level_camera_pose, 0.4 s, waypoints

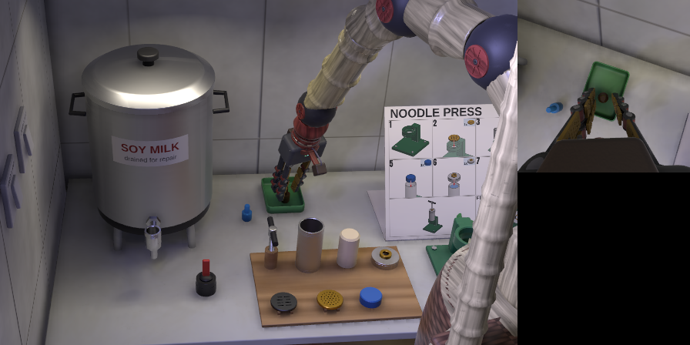R 112 1149 1585, -16 95 28, 88 1 47, 34. Camera 1199, 2 57 82, 100 -4 0
R528787646484595528588501547034

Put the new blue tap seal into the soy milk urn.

R525777644484595528587500549036
